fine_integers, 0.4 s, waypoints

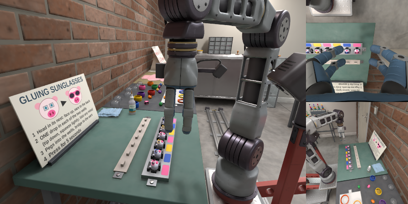R 531 265 152, 0 -1 -100, -3 100 -1, 60, tips 19 -38 138, 18 38 139, -18 38 138, -18 -38 139. Camera 522 652 332, 17 -93 -32, -98 -18 1
53115,26505,15230,422,-31368,185,6033,1858,-3820,13839,1842,3813,13879,-1842,3798,13822,-1842,-3769,13890

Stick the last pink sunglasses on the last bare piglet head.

done
